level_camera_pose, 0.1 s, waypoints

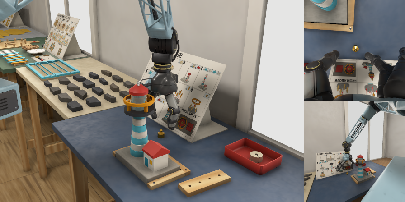R 35 494 1085, -1 100 0, -57 -1 82, 76, tips 0 -58 176, 30 125 157, 0 42 178, -30 125 157. Camera 576, 0 37 93, 100 0 0
R509623521499600500443499582076t500500500i500500500m500500500r500500500

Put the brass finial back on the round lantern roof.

R508627523500600500439500579060t500509500m500492500
